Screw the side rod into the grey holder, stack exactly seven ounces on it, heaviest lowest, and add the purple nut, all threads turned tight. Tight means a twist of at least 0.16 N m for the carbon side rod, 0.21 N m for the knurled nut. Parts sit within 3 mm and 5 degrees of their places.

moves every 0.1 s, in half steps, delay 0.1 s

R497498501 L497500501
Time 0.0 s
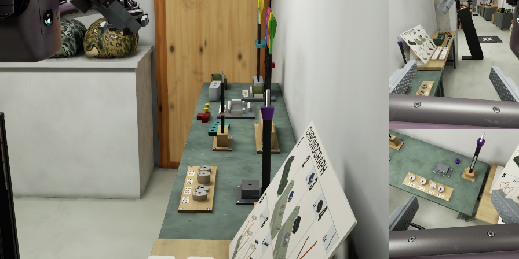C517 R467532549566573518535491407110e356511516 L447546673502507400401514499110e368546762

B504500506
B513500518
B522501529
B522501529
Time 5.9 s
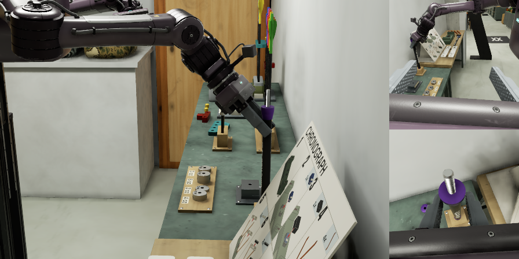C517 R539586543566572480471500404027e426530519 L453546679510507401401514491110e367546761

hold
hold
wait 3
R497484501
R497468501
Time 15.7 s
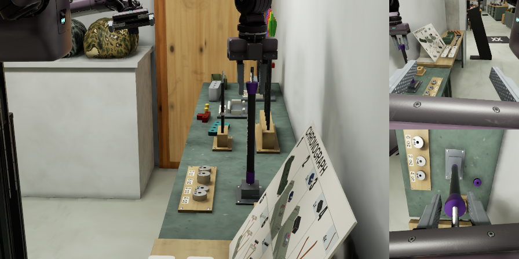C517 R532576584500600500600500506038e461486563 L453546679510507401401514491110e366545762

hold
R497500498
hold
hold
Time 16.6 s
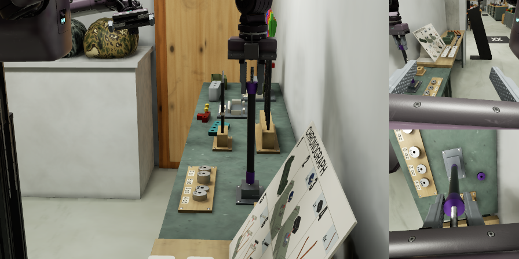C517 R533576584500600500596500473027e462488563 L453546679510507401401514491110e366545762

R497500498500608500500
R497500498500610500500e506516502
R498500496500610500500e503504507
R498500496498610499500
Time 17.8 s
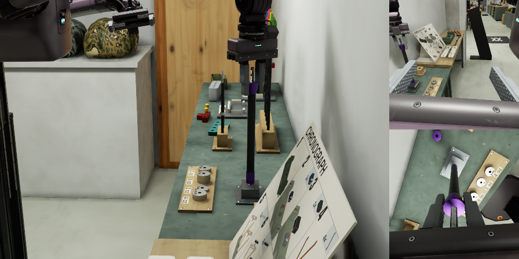C517 R533576584500600500407500464027e463492560 L453546679510507401401514491110e366545762

R496500495499610502500e505504510
R496500495499610502500e504500512
R496500495499610502500
R495500497499608502500e505504510
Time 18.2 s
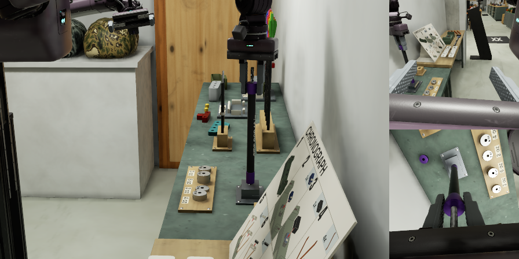C517 R533576584500600500411500545027e463492561 L453546679510507401401514491110e366546762

R495500497500610500500e504496509
R495500497500610500500e503500507
R495500497500610500500e503502507
R495500497500610500500
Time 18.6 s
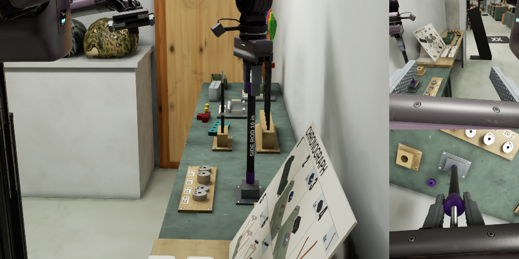C517 R533576584500600500473500596027e463492561 L453546679510507401401514491110e366546761

R497500498500610500500
R497500498500602500500e506516502
R495500497500562500500
R495500497500522500500
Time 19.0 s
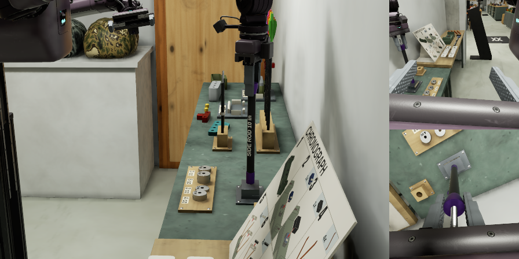C517 R533576584500600500551500586027e463495560 L453546679510507401401514491110e366546761

hold
hold
R497500498500498500510
hold
hold
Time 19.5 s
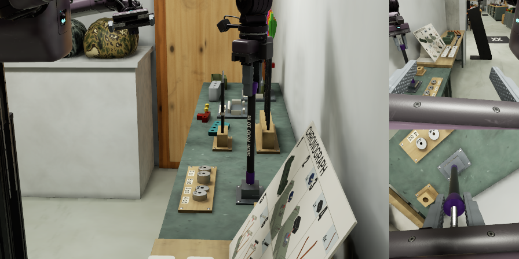C517 R533576584500600500559500580027e463495560 L453546679510507401401514491110e366546761

R497500498500500500500
R497498498500492500500
R497498501500454500500
R497498501500414500500
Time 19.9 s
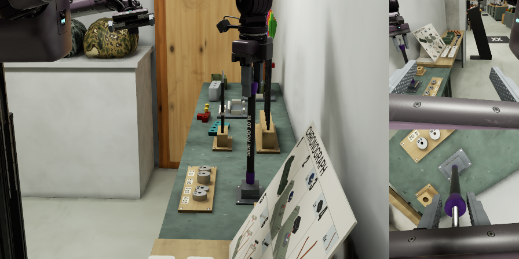C517 R533576584500600500558500582037e463495560 L453546679510507401401514491110e366546761

R497498498500396500500
R498498499501392498500e499478513
R498498499500390500500
R497498498500390500500
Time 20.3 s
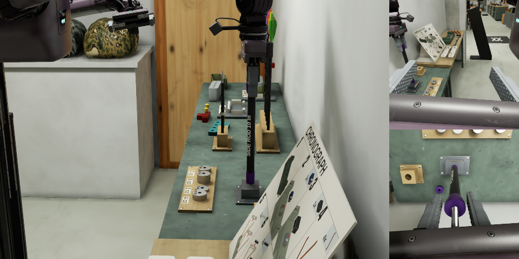C517 R533576584500600500489500599037e462491561 L453546679510507401401514491110e366546761

R497500498500392500500
R497500498500392500500
R497500498502392501500e503502507
R498498499502392501500
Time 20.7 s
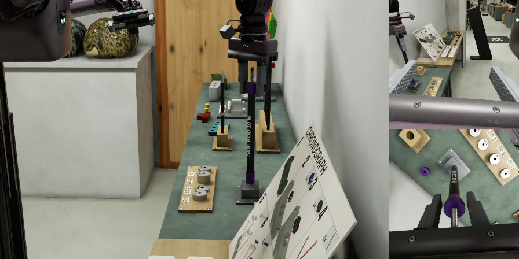C517 R533576584500600499419500559037e462487563 L453546679510507401401514491110e366545762

R497500498501392498500e503504502
R498498499501390498500e502504501
R497498498500392500500e503506502
R497498498500392500500e503506502
